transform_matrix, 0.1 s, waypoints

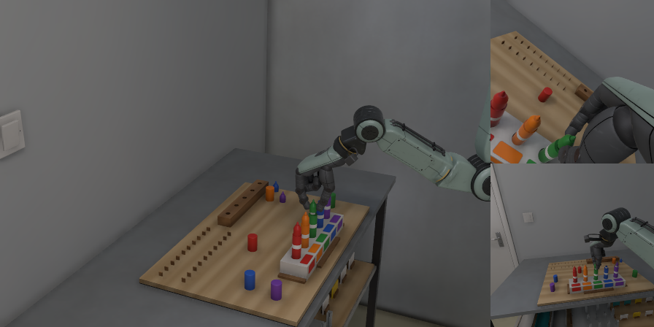R 453 265 146, 0 0 -100, 98 20 0, 5, tips 19 38 148, 22 70 150, 8 54 76, -14 51 67. Base. Camera -293 1582 899, 54 -74 -39, -81 -59 0
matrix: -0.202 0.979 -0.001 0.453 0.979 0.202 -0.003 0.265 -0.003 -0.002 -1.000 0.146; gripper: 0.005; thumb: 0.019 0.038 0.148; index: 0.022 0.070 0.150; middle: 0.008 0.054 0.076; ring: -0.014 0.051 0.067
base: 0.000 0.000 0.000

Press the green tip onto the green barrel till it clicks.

matrix: -0.196 0.981 0.000 0.453 0.981 0.196 0.001 0.264 0.001 0.000 -1.000 0.145; gripper: 0.000; thumb: 0.021 0.050 0.145; index: 0.023 0.059 0.146; middle: 0.008 0.053 0.076; ring: -0.014 0.051 0.068
